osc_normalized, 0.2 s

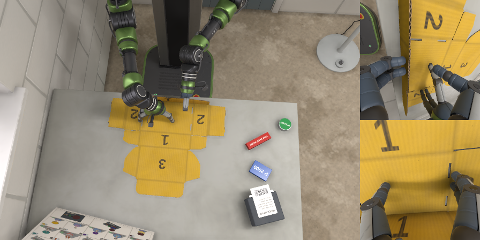R 519 -45 17, 8 -1 -100, 0 -100 1, 126, tips 0 -72 145, 12 70 147, -12 71 146. L 457 77 58, 35 -8 -93, 94 3 35, 48, tips 0 32 130, 12 -33 131, -12 -33 131. Base. Camera 969 108 1435, -30 -3 -95, -8 100 -1

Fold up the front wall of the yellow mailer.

[0.003, 0.001, -0.002, 0.000, 0.000, 0.000, -0.94, 0.000, 0.000, 0.000, 0.000, 0.000, 0.000, 0.000, 0.000, 0.000, 0.112, -0.001, -0.046, 0.000, 0.000, 0.000, 0.32, 0.000, 0.000, 0.000, 0.000, 0.009, -0.002, 0.000, 0.007, -0.003, 0.000, 0.000, 0.000]
